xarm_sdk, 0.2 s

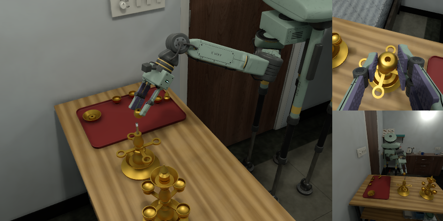R 916 307 255, 64 28 -72, 41 -91 0, 31. Base. Camera 1104 1181 915, -24 -76 -60, -95 32 -2
arm.set_servo_cartesian([915.7, 307.5, 255.0, 179.8, -44.2, 24.3])
arm.set_gripper_position(216)
base.move(0.0, 0.0, 0.0)

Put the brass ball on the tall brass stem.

arm.set_servo_cartesian([931.0, 321.6, 253.0, 180.1, -44.8, 24.3])
arm.set_gripper_position(131)
base.move(0.2, -0.1, 0.0)
